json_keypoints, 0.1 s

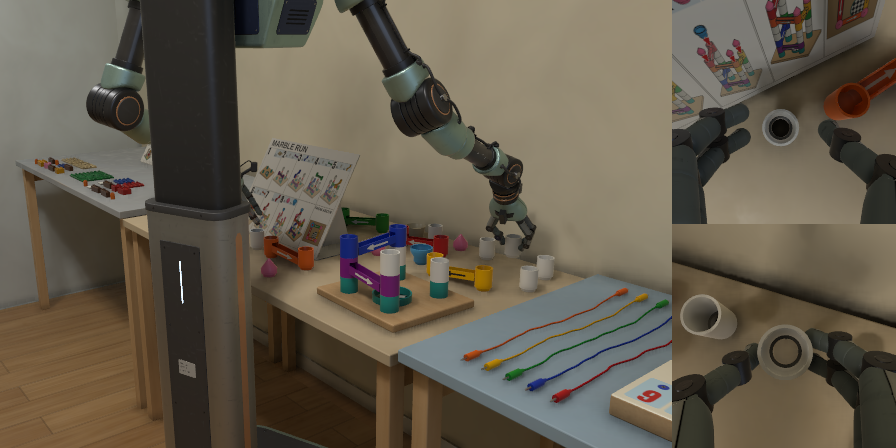R 523 -457 71, 50 0 -87, 0 -100 0, 32, tips 0 -25 145, 12 24 147, -12 25 146. L 329 202 95, 32 -38 -87, -77 -64 0, 57, tips 0 38 145, 12 -37 147, -12 -36 146. Base. Camera -1114 -936 566, 82 50 -26, 52 -86 -1
{"right": {"points": [463.2, -456.9, 174.6, 523.0, -430.7, 70.6, 522.9, -483.0, 70.5], "thumb": [0.0, -24.9, 145.1], "index": [11.5, 24.3, 146.5], "middle": [-11.5, 24.8, 146.2]}, "left": {"points": [290.0, 247.6, 199.0, 298.9, 176.8, 95.0, 358.2, 226.4, 95.1], "thumb": [0.0, 37.8, 145.4], "index": [11.5, -36.8, 146.7], "middle": [-11.5, -36.3, 146.4]}, "base": [0.0, 0.0, 0.000]}

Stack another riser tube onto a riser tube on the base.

{"right": {"points": [431.5, -469.9, 190.6, 484.2, -436.2, 86.5, 493.9, -472.6, 86.4], "thumb": [0.0, -14.9, 142.1], "index": [11.5, 16.3, 144.5], "middle": [-11.5, 16.8, 144.2]}, "left": {"points": [290.3, 247.8, 199.0, 299.0, 176.9, 95.0, 358.7, 226.8, 95.1], "thumb": [0.0, 38.4, 145.4], "index": [11.5, -37.1, 146.8], "middle": [-11.5, -36.7, 146.4]}, "base": [-0.2, -0.1, 0.000]}
